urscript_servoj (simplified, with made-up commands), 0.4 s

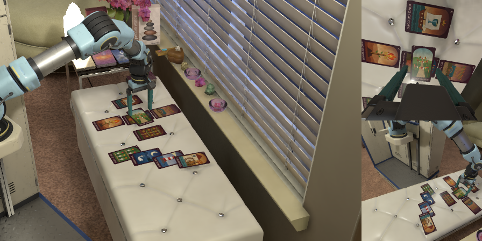R joints 16 66 33 79 -41 47 -47, 789 -94 38, 0 1 -100, 97 -22 0, 76. Torso joints 366. Camera -336 -1410 1209, 59 57 -58, 71 -70 3
servoj([0.2775, 1.1439, 0.5676, 1.3853, -0.7227, 0.8224, -0.8244])
rq_move(13)
set_torso([0.366])

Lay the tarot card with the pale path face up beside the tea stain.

servoj([0.2759, 1.1988, 0.5642, 1.3659, -0.7621, 0.7957, -0.8090])
set_torso([0.367])
